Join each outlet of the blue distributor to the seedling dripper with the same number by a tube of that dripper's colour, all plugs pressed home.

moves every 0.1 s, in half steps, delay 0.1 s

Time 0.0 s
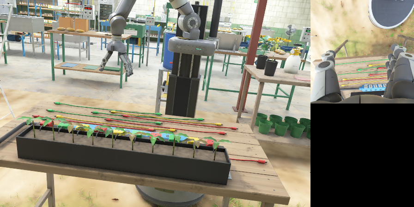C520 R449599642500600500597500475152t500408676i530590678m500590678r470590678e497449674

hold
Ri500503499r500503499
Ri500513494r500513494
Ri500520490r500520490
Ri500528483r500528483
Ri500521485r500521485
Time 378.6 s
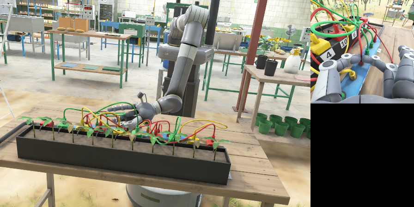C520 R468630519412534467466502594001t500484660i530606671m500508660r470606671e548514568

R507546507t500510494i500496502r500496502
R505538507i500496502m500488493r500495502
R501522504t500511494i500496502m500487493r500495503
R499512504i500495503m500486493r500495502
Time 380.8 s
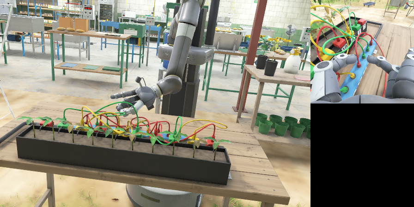C520 R470615525420551467468510594025t500474657i530625657m500522660r470624657e539485578

R503484521496500463500
R501486520496498463500
R501488520496498463500
R505488521496498463500
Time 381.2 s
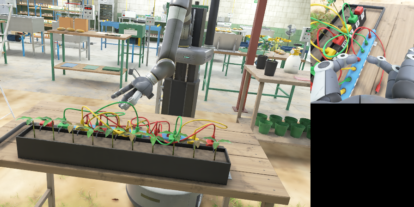C520 R471612529437569464472522593024t500475657i530625657m500522660r470625657e528472589

R506490521496496463500
R508494524497496461500
R510498524499496461500
R512500526500496462500
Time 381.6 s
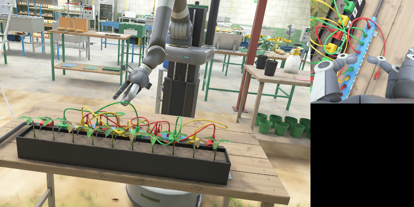C520 R473611534459582461478532592024t500475657i530625657m500522660r470625657e514463601

R516506525502496462500
R520512528506498463500
R524516528510502463500
R526520527514504466500
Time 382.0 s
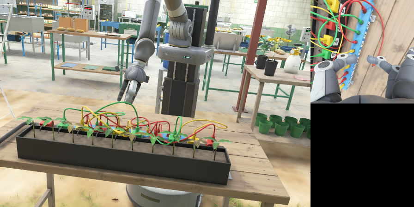C520 R478613540483592464486534593024t500475657i530625657m500522660r470625657e506461607

R526524525520506469500
R521526520523510471500
R518528515525512474500
R514528515526512478500
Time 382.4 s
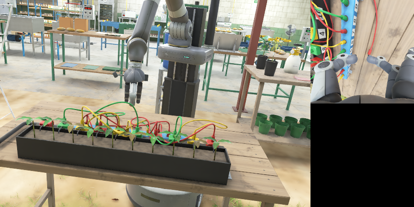C520 R483618546503598478499522598024t500475657i530625657m500522660r470625657e513466598

R508528514528514480500
R507532509528516480500
R507540505526516480500
R504548503523514484500
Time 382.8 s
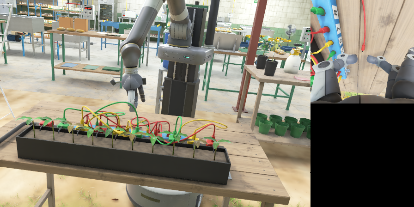C520 R486625549517598497512501599024t500475657i530625657m500522660r470625657e515477588

R502550502514508490500
R502546500505504495500
R500528500
R500512500
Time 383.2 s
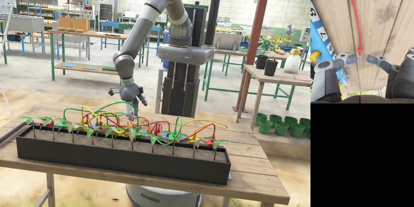C520 R486635549524597505517491598024t500475657i530625657m500522660r470625657e513487582

hold
hold
hold
R500518500
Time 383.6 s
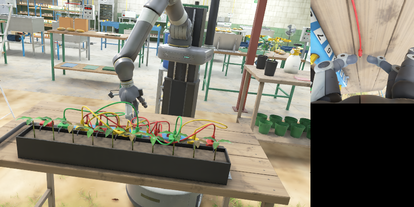C520 R486635549524597505517491598024t500475657i530625657m500522660r470625657e513487582

R502538502
R502542502
R502532500
R500526500
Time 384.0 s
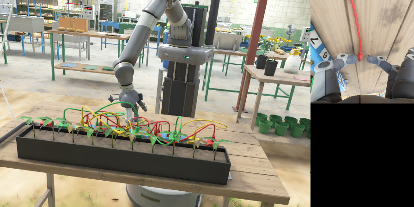C520 R487643549524597505517491598024t500475657i530625657m500522660r470625657e511493580

R500524502
R500514500
R500504500
hold
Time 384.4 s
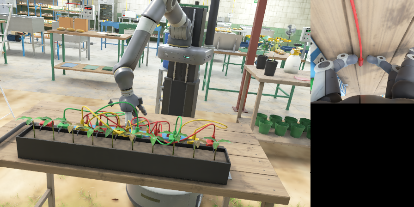C520 R487646549524597504517491598023t500476657i530625657m500522660r470625657e510495579

Rt500499502
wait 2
Rt500504501m500495500
hold
Rm500495500
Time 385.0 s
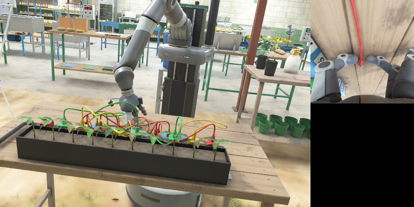C520 R487646549524597504517492598020t500477657i530625657m500520660r470625657e510495579

Rt500503501m500495500
Rt500503501m500495500
Rm500495500
Rt500503500m500495500
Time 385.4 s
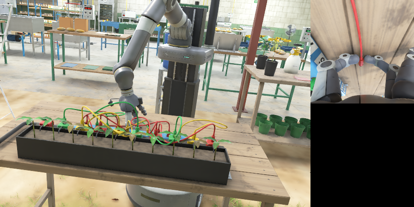C520 R487646549524597504517492598010t500481658i530625657m500514660r470625657e510495579

Rt500504500m500495500
Rt500501500m500495500
Rt500501499i500499501m500496497r500498502
Rt500504497i500495504m500492494r500494505
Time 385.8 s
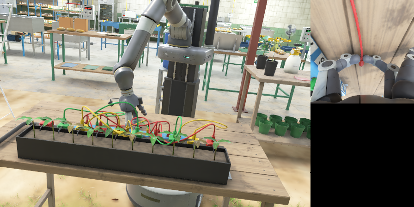C520 R487646549524597504517492598004t500483658i530625657m500510661r470625657e510495579

Rt500507496i500491507m500489492r500493506
Rt500508497i500492506m500488494r500492506
R502498502i500492506r500492506
R502484502i500492505m500490495r500492506
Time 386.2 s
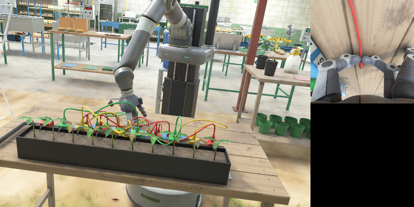C520 R487646549524597504517491598000t500484657i530616664m500508658r470617663e510495579

R500460500i500492505m500491495r500492505e504468513
R498430498500496502500t500504499i500492505m500494498r500492505
R498410500501492506500i500492505m500495498r500492505
R496406497502488514500i500492505m500494497r500492505
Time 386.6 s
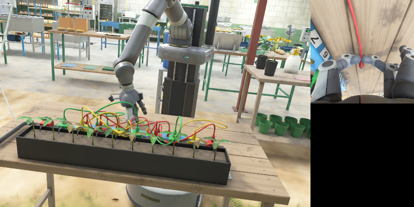C520 R486635549523597504515492598001t500484658i530606670m500508660r470607670e514484583

R493414495503480521500t500506497i500492504m500492495r500492504
R485426491502476525500i500493503m500490495r500493503
R480440488501476529500t500507496i500495502m500489494r500495502
R474452485499474528500t500508496i500497502m500488493r500496502
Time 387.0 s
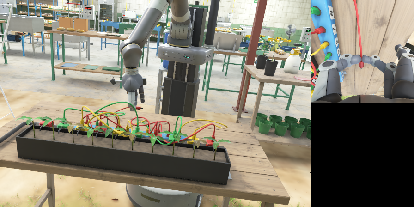C520 R484618548506600507502493600000t500485658i530597675m500508660r470597675e528473588

R471458481497474528500t500509495i500498501m500487492
R463464479497476528500t500508496m500489494
R459468479495476528500m500487493
R454474474493474527500t500509495m500487492
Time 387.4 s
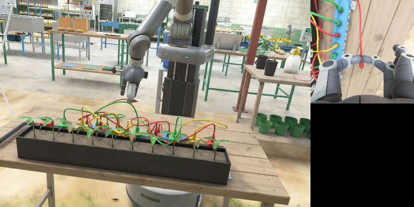C520 R476609544484599504485494599000t500485658i530594676m500508660r470594676e537469589

R448480471493476527500
R444486470491476527500t500508496m500488493
R439488467489476527500t500509495m500487492
R437490467487476526500
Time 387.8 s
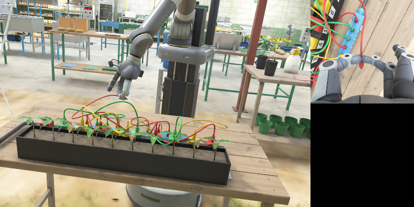C520 R464605537465594493467495594000t500485658i530594676m500508660r470594676e540470588

R435492467487476526500
R433494466485476526500
R433494464483476526500
R433494466484476524500
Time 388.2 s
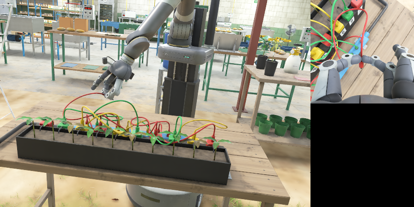C520 R449602529451584477451496587000t500485658i530594676m500508660r470594676e536473587

R435494467482476523500
R435494467480476523500e445516499
R435494467480476521500e437520499
R433492466481474519500e429522502
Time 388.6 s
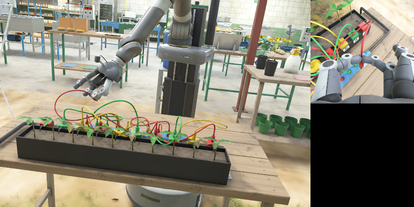C520 R435601521444571457437497578000t500485658i530594676m500508660r470594676e525476586

R431492466479474519500e422526503
R433494466477476518500e418532504
R433494464475476518500e415538508
R433494464475476516500e413548510
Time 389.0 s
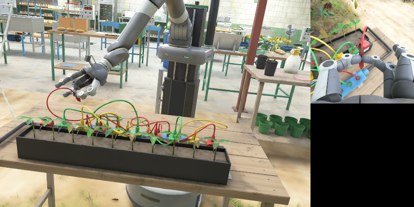C520 R420598513445555437424498565000t500485658i530594676m500508660r470594677e508483587

R431494466475476516500e412554513
R431496466473476514500t500507496i500501500m500489494r500501499e410562517
R431500466473474514500t500505497i500504498m500492496r500504498e411574519
R437516467474476512500t500503498i500509496m500494497r500509495e418592516
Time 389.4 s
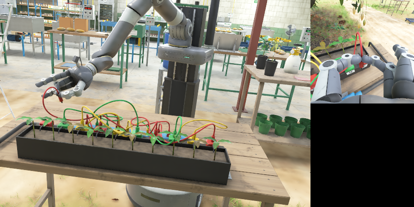C520 R406597504453536420414499550000t500485658i530595676m500508660r470594676e490496590

R445542464476480508500t500504498i500510495r500511495
R460556471483488505500i500509495m500493496r500509495
R481554482491494503500
R495536493t500506497i500501499m500491495r500501499
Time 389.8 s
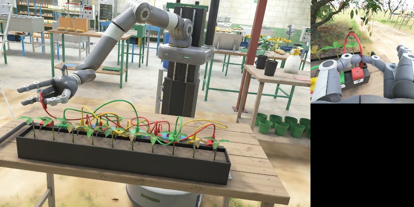C520 R396605497462522410408500539000t500485658i530606671m500508660r470606671e478517591

R500518498
R498506500t500507496i500497502m500490494r500497502
Rt500505497i500494504m500492496r500494504
Ri500492504m500493497r500493504
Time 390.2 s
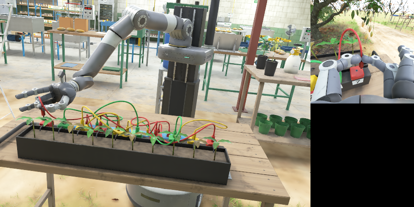C520 R396609496462521410408500539000t500485658i530605671m500508660r470605671e478519592

Rr500492504
Ri500495502
R508502499i500497501m500493496r500496502
R521504497
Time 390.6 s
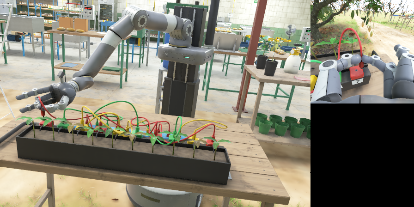C520 R396609496462521410408500539000t500485658i530597675m500508660r470597675e478519591

R523504496
R515504496
R505508497
R501510496
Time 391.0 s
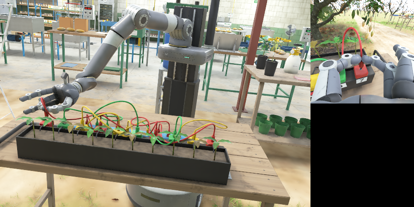C520 R399610495462521410408500539000t500485658i530595676m500508660r470595676e479519591

R499510496
R497510495
R497508495
R498508498
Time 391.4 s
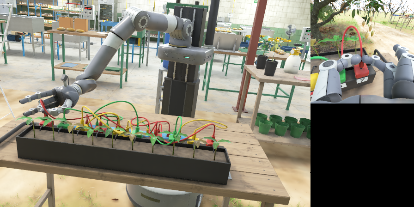C520 R399612494462521410408500539000t500485658i530595676m500508660r470595676e478522590

R502508502
R501508508
R500510512i500499501m500492495
R502512513t500506497m500490495
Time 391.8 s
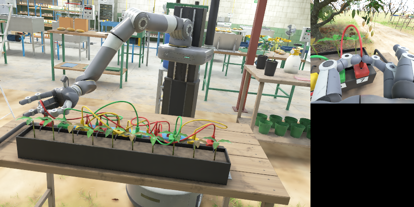C520 R399613495462521410408500539000t500485658i530595676m500508660r470595676e478522591

R502514513t500507496m500489494
Rt500508495m500488493
Rt500510495m500487492
Rt500510494m500486491r500499500
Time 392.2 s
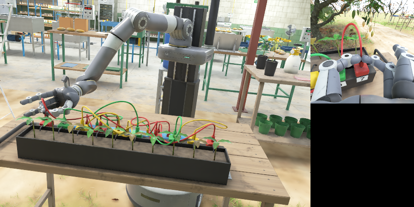C520 R400613495462520410408500539000t500484659i530594676m500507660r470595676e478522591

Rt500509495m500487493
R498518510t500507496i500503499m500491495r500502499
R498528514t500505497i500508496m500495497r500508496e501518496
R499538516i500511494r500512494
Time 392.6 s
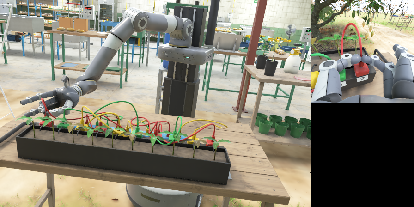C520 R399613496462520410408500539000t500484659i530596676m500507660r470595676e478523591

R499544516i500512493r500512493
R499546516i500510494m500494497r500510495
R500544510t500507496m500493497
R500544510i500501499m500492497r500501499
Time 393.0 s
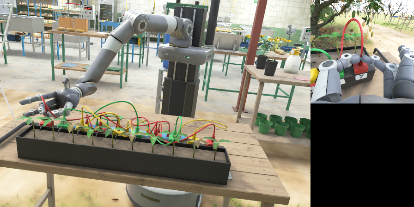C520 R399615496462519409408500538001t500483660i530609669m500507660r470610668e477525591

R499544508t500508495i500498501m500492496
R499536506i500497502m500491496r500498501
R499520504t500509495i500497502m500490495r500497502
R500510502i500496503r500495503
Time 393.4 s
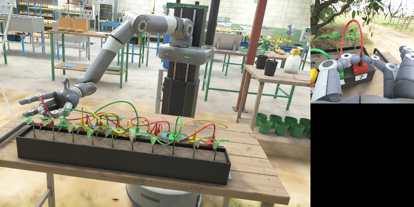C520 R399615496462519409408500539001t500483660i530608669m500507660r470609669e478524591

R500504500t500510494i500495503m500489494r500494503
R500500500i500495503m500488494r500495503
Rt500511493i500495502m500488493r500495503
Ri500495502m500487492r500495503
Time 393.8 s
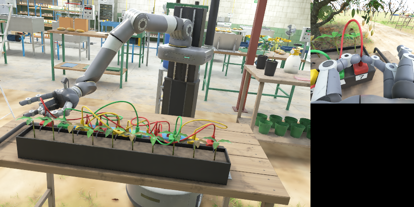C520 R399615496462521410408500539000t500484660i530603672m500507660r470603672e478523591

Ri500495502m500486492r500495502
Ri500496502r500496502
R498500502t500510494i500500501m500489494r500500499
Rt500503496i500511494m500499497r500512493
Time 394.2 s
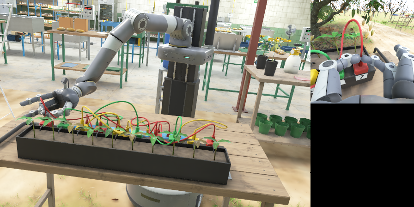C520 R399615496462521410408500539000t500484660i530597675m500507660r470597675e478523591

Rt500495498i500520488m500511500r500520488
Rt500492499i500520487m500515501r500519488
Rt500491499i500518487m500515501r500513491
Rm500508501r500510493
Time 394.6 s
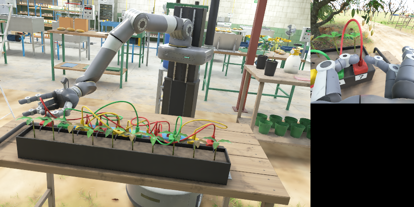C520 R399615496462521410408500539019t500477658i530620661m500520660r470618662e478523591

Rt500498499m500503500r500507494
hold
Rt500501500
hold
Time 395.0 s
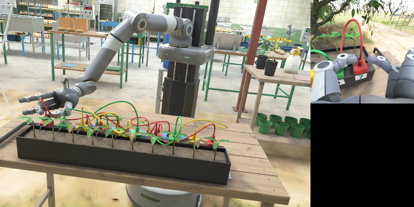C520 R399615496462521410408500539024t500475657i530625657m500523660r470624657e478523591

R506496511
R515488533
R517478554e498452510
R517466564500502500500e500438514
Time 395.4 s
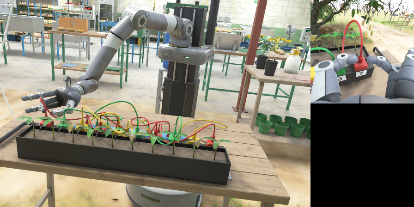C520 R401612503462521410408500539024t500475657i530625657m500523660r470625657e478517592

R518458572500506500500e501430518
R522454583500510500500e506422521
R534462589500518500500e513424518
R548476587500524500500e518436513
